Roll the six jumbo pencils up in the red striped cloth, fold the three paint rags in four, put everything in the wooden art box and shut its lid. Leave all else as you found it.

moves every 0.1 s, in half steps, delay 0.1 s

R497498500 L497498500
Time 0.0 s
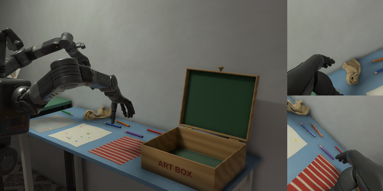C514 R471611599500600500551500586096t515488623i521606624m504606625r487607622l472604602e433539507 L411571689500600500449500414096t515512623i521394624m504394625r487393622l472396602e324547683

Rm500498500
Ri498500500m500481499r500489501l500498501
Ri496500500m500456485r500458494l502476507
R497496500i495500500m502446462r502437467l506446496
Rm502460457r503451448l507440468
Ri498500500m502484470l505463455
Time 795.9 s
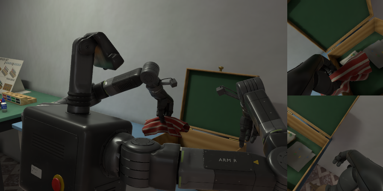C514 R588597493487599499564509577059t515510624i524584625m506584625r490541566l479539559e580579402 L524597551491599489437486423012t516466624i521439625m504439625r487435621l472442609e443573561

L538500478
L538500478
L538502478
L538504478500498500500
L538506478e536482477
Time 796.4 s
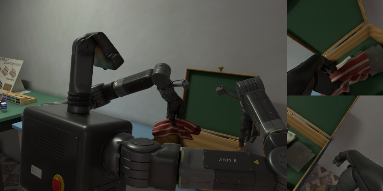C514 R588597493487599499564509577059t515510624i524584625m506584625r490541566l479539559e580578402 L533598546491599489438486423012t516466624i521439625m504439625r487435621l472442609e451572558

L538506478e531472478
L537506479e531478478
L532510480
L529514482500498497500
L525522486
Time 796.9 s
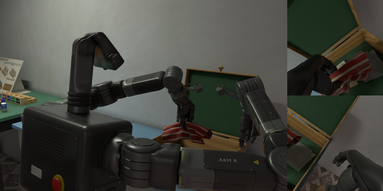C514 R588597493487599499564509577059t515510624i524584625m506584625r490541566l479539559e580579402 L544601540491599489439485422012t516466624i521439625m504439625r487435621l472442609e461569551

L518528491
L512532493500500500500
L506534495
L503540498
L499542498
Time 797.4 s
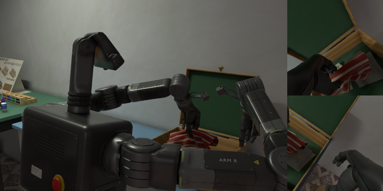C514 R588597493487599499564509577059t515510624i524584625m506584625r490541566l479539559e580579402 L548609538491599489439486422012t516466624i521439625m504439625r487435621l472442609e463574550

L498540501
L498534501
L497526500
L497518500
L497508500
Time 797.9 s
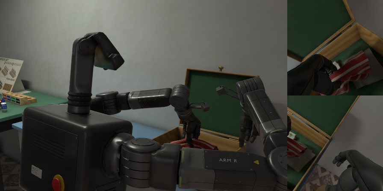C514 R588597493487599499564509577059t515510624i524584625m506584625r490541566l479539559e580579402 L549618538491599489439486422012t516466624i521439625m504439625r487435621l472442609e463579550

hold
hold
hold
hold
hold
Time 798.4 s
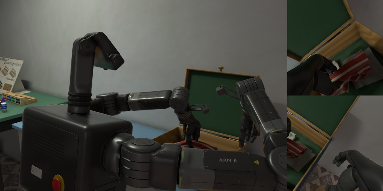C514 R588597493487599499564509577059t515510624i524584625m506584625r490541566l479539559e580579402 L549619538491599489439486422012t516466624i521439625m504439625r487435621l472442609e463579550

L496498501
hold
hold
hold
hold
